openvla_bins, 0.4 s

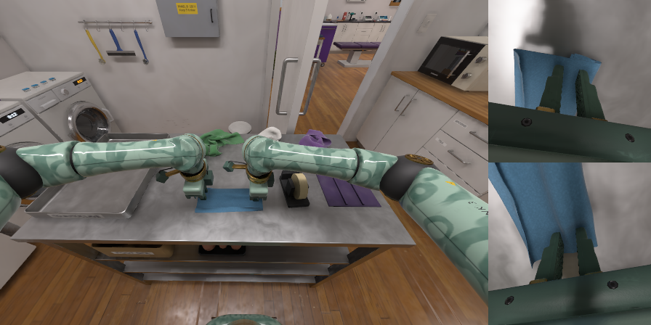R 39 108 544, 0 62 79, 1 -79 62, 17. L -136 104 546, 1 62 78, -1 -78 62, 17. Base. Head 0 45. Camera 477, 0 -71 -71

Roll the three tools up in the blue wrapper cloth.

128 129 130 128 128 128 39 128 130 130 128 128 128 39 128 128 128 128 128
